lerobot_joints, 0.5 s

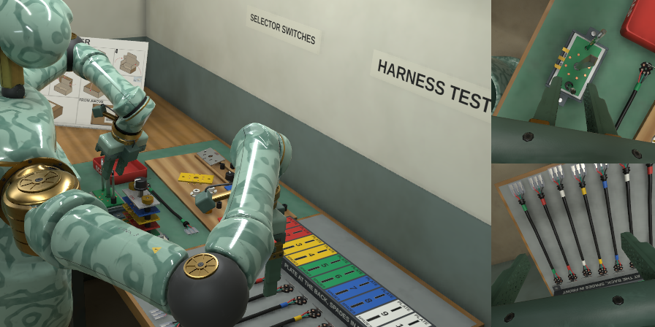R joints 108 74 -83 127 145 -125 98, 381 -321 188, 0 0 -100, 0 100 0, 110. L joints 113 50 -108 133 140 -127 55, 339 270 110, -13 38 -91, 95 31 0, 28. Torso joints 289. Base. Camera -77 -1044 764, 47 78 -41, 87 -49 6
{"right_j1.pos": 107.6, "right_j2.pos": 73.8, "right_j3.pos": -82.7, "right_j4.pos": 126.7, "right_j5.pos": 145.2, "right_j6.pos": -125.3, "right_j7.pos": 98.4, "right_grip.pos": 100, "left_j1.pos": 112.5, "left_j2.pos": 50.4, "left_j3.pos": -108.4, "left_j4.pos": 133.4, "left_j5.pos": 139.8, "left_j6.pos": -127.4, "left_j7.pos": 54.8, "left_grip.pos": 25, "t1.pos": 288.5, "forward.pos": 0.0, "left.pos": 0.0, "turn_left.pos": 0.0}

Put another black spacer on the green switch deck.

{"right_j1.pos": 107.7, "right_j2.pos": 73.9, "right_j3.pos": -82.7, "right_j4.pos": 126.8, "right_j5.pos": 145.2, "right_j6.pos": -125.4, "right_j7.pos": 98.5, "right_grip.pos": 100, "left_j1.pos": 114.6, "left_j2.pos": 41.0, "left_j3.pos": -106.6, "left_j4.pos": 117.3, "left_j5.pos": 145.1, "left_j6.pos": -129.7, "left_j7.pos": 48.6, "left_grip.pos": 25, "t1.pos": 288.6, "forward.pos": -0.1, "left.pos": 0.1, "turn_left.pos": 0.0}
